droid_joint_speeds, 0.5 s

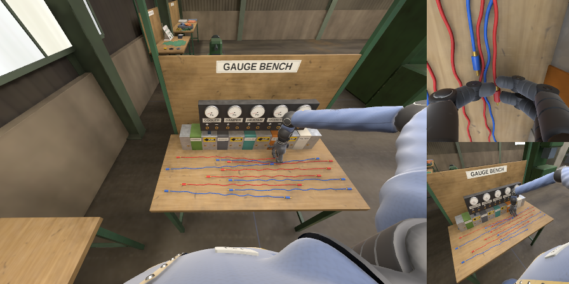R joints 82 59 -115 91 -62 -11 132, 694 -565 27, 0 -12 -99, 98 -18 2, 3, tips 0 -15 159, 15 6 160, -15 14 161. Torso joints 919. Base. Camera 136 -21 884, 67 -9 -74, -14 -99 0

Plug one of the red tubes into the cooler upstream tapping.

[0.02, 0.02, 0.01, 0.03, -0.03, 0.00, 0.01, 1.00, 0.000, 0.003, -0.002, 0.000, -0.002, 0.000, 0.000, -0.002, -0.001, 0.000, 0.000, 0.000, 0.000]
